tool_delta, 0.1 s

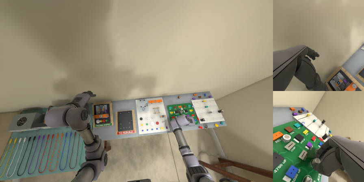R 458 890 117, 6 100 -3, 99 -6 10, 13, tips 15 32 124, 22 60 125, 5 60 125, -12 41 58, -27 38 53. L -290 556 178, -7 100 6, -5 5 -100, 96, tips 15 12 123, 26 -105 124, 5 -106 125, -16 -106 122, -40 -102 103. Base. Head -6 64. Camera 930, 0 90 43, 100 0 0

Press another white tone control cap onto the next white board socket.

R500501498500500500487t501515495i499493497m500493496r500501499l500500499 L501500500t500500500l500500500 B500500500
